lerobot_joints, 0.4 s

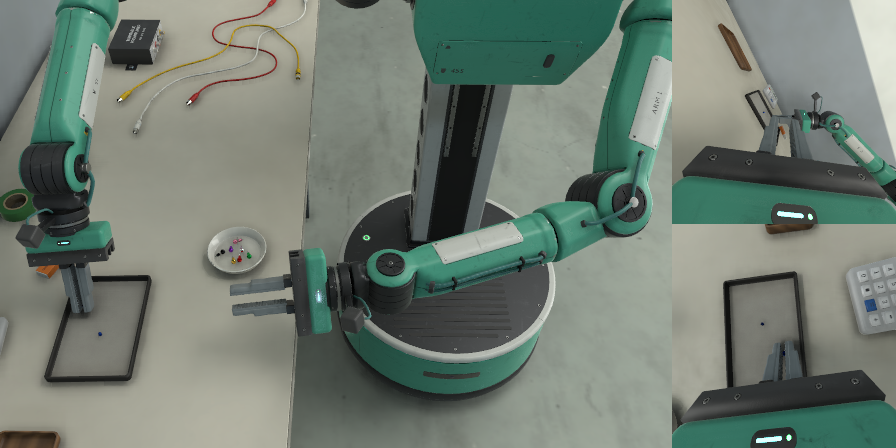R joints 55 93 -75 92 -84 42 -10, 522 -663 23, 47 6 -88, 11 -99 -1, 6. L joints 53 -14 -75 60 137 -12 144, 564 -412 97, 16 -99 1, -58 -9 81, 18. Torso joints 572. Camera 1078 -269 830, -67 -1 -75, -2 100 0
{"right_j1.pos": 54.5, "right_j2.pos": 92.7, "right_j3.pos": -74.6, "right_j4.pos": 92.2, "right_j5.pos": -83.9, "right_j6.pos": 41.6, "right_j7.pos": -9.9, "right_grip.pos": 5, "left_j1.pos": 53.4, "left_j2.pos": -13.7, "left_j3.pos": -75.2, "left_j4.pos": 60.4, "left_j5.pos": 137.2, "left_j6.pos": -11.5, "left_j7.pos": 144.4, "left_grip.pos": 16, "t1.pos": 572.3}

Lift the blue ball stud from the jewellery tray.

{"right_j1.pos": 55.9, "right_j2.pos": 97.6, "right_j3.pos": -86.4, "right_j4.pos": 95.0, "right_j5.pos": -51.2, "right_j6.pos": 14.7, "right_j7.pos": -44.1, "right_grip.pos": 0, "left_j1.pos": 53.4, "left_j2.pos": -13.8, "left_j3.pos": -75.1, "left_j4.pos": 60.3, "left_j5.pos": 137.2, "left_j6.pos": -11.6, "left_j7.pos": 144.4, "left_grip.pos": 16, "t1.pos": 572.3}
